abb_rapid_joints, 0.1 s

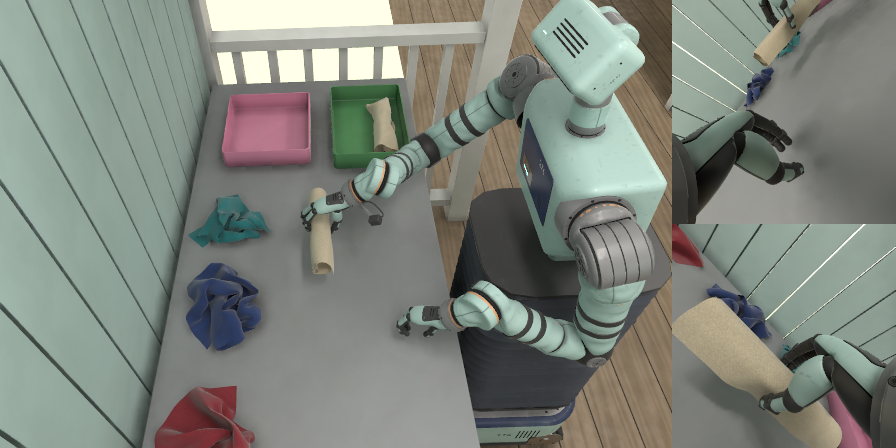R joints 45 16 -37 105 31 -107 85, 548 -40 107, 26 0 -97, 97 0 26, 41, tips 13 9 105, 17 62 105, 3 63 106. L joints -9 2 -3 144 44 -104 22, 339 200 37, 8 -2 -100, -96 26 -9, 27, tips 13 -20 104, 18 -59 106, 3 -60 105. Torso joints 237. Base. Camera 507 763 1067, 0 -65 -76, -100 2 -2
T_ROB_R: MoveAbsJ [45.3,15.8,-37.0,105.3,30.8,-107.5,84.7], vmax, fine, tool0;
T_ROB_R: g_MoveTo 41.4;
T_ROB_R: Set_thumb [12.9,8.6,104.8];
T_ROB_R: Set_index [17.1,62.2,105.3];
T_ROB_R: Set_middle [3.0,62.9,105.9];
T_ROB_L: MoveAbsJ [-9.5,2.2,-3.1,144.1,43.5,-104.0,22.4], vmax, fine, tool0;
T_ROB_L: g_MoveTo 27.4;
T_ROB_L: Set_thumb [13.0,-19.5,104.4];
T_ROB_L: Set_index [17.9,-59.4,105.6];
T_ROB_L: Set_middle [3.3,-59.7,105.1];
Set_torso [237.0];
Set_base [0.0,0.0,0.0];

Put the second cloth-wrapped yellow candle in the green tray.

T_ROB_R: MoveAbsJ [45.3,15.7,-36.9,105.5,30.9,-107.7,84.7], vmax, fine, tool0;
T_ROB_R: g_MoveTo 26.9;
T_ROB_R: Set_thumb [14.4,33.3,100.8];
T_ROB_R: Set_index [17.6,49.4,102.9];
T_ROB_R: Set_middle [3.3,55.4,103.7];
T_ROB_L: MoveAbsJ [-9.5,2.2,-3.1,144.1,43.5,-103.9,22.4], vmax, fine, tool0;
T_ROB_L: g_MoveTo 27.6;
T_ROB_L: Set_index [17.9,-59.2,105.4];
T_ROB_L: Set_middle [3.5,-59.5,105.1];
Set_base [1.0,-7.0,0.0];
